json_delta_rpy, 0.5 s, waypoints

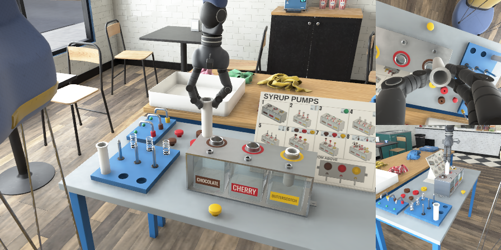R 502 -457 317, -2 4 -100, -9 99 5, 23, tips 0 -23 176, 15 23 178, -15 23 178. Base. Camera -485 -648 727, 87 23 -44, 24 -97 -2

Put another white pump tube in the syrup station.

{"arm": {"position": {"x": 20.6, "y": -137.0, "z": 4.3}, "rotation": {"roll": -0.3, "pitch": 0.2, "yaw": -11.2}, "grip": 0.06, "thumb": {"thumb_x": 0.0, "thumb_y": 22.7, "thumb_z": -9.9}, "index": {"index_x": 0.0, "index_y": -18.7, "index_z": -6.9}, "middle": {"middle_x": 0.0, "middle_y": -18.9, "middle_z": -6.9}}, "base": {"forward": 0.1, "left": 0.1, "turn_left": 0.0}}
